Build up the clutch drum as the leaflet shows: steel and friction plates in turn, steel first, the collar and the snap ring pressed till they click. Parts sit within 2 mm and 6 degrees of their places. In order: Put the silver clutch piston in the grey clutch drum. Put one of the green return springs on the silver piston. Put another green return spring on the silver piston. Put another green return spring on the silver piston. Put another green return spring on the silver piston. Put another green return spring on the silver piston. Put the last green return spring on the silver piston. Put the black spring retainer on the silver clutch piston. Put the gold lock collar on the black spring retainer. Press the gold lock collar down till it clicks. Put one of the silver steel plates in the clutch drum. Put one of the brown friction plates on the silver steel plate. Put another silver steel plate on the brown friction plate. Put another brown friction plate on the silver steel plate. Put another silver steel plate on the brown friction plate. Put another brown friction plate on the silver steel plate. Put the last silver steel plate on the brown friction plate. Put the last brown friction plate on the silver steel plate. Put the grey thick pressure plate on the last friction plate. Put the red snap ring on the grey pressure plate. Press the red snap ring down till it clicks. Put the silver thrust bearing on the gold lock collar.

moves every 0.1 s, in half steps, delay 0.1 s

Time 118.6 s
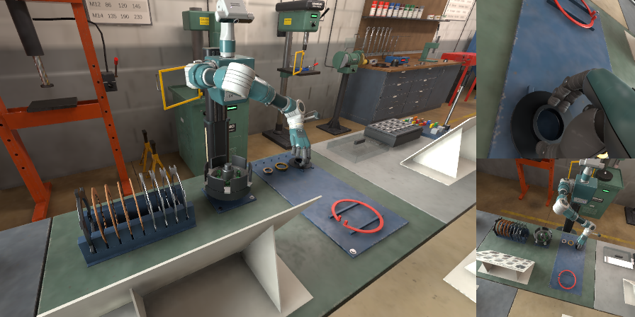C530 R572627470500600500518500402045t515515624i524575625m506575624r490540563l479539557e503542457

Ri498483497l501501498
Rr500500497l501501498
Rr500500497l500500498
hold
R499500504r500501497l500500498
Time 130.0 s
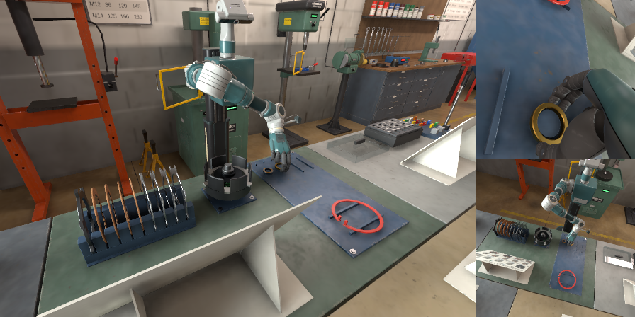C530 R549627461500600500518500402048t515514624i524577625m506576625r491540558l479540552e482540448

R490448494r499501499l500501499
R473436482
R457430468
R446426460t502522496r500501499l500501499
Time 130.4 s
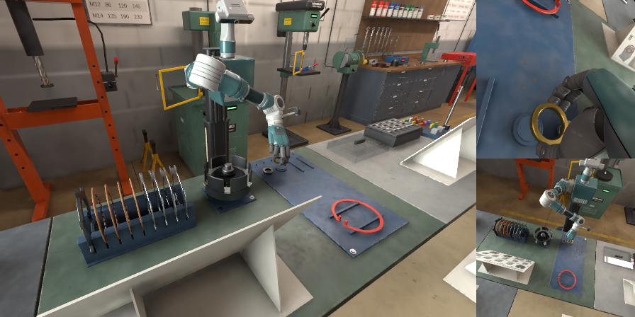C530 R543615456500600500518500402048t515514624i524577625m506576625r490541557l478541552e473532447

R443426457
R441428455
R438436454r500502499
R434446451
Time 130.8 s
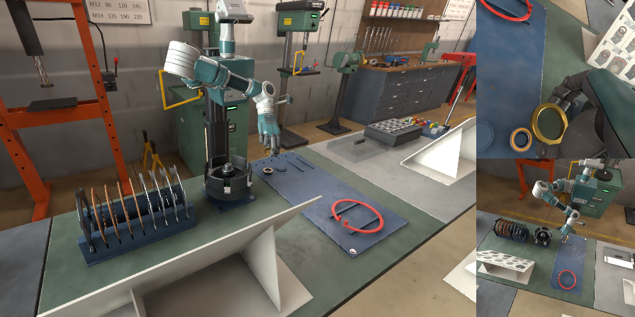C530 R532602447500600500518500402048t515514624i524577625m506576625r490542556l478542551e453524447

R428460446e398488514
R425470443
R423482442
R420492438
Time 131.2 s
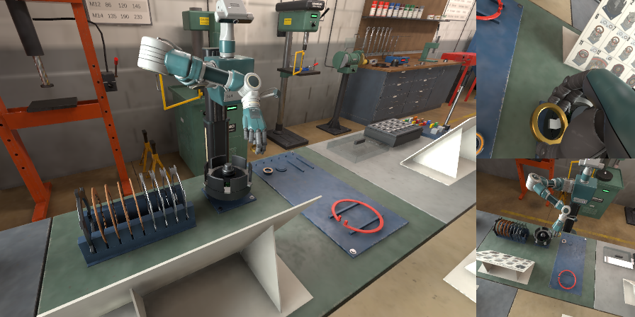C530 R515596434500600500518500402048t515514624i524577625m506576625r490543556l478542551e432524450

R415498435
R410500432
R420506440e422528533
R439516456e446526524
